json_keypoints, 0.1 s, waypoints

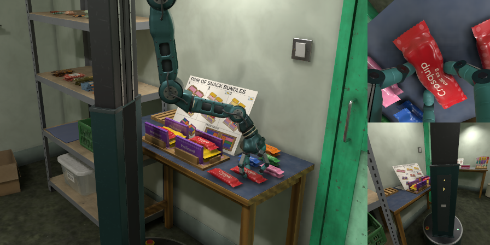R 419 74 16, 0 0 -100, -100 5 0, 50, tips 0 -32 153, 30 17 153, -29 17 153. Base. Camera 614 -1328 730, -30 89 -34, 95 32 1
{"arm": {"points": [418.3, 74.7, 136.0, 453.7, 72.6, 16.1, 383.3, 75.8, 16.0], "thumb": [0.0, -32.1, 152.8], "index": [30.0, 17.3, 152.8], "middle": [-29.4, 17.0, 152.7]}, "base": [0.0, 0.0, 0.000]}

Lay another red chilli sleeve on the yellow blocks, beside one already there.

{"arm": {"points": [418.3, 75.2, 136.2, 450.1, 73.2, 16.3, 386.8, 76.1, 16.2], "thumb": [0.0, -29.0, 152.2], "index": [26.6, 15.4, 152.3], "middle": [-25.0, 14.7, 152.6]}}
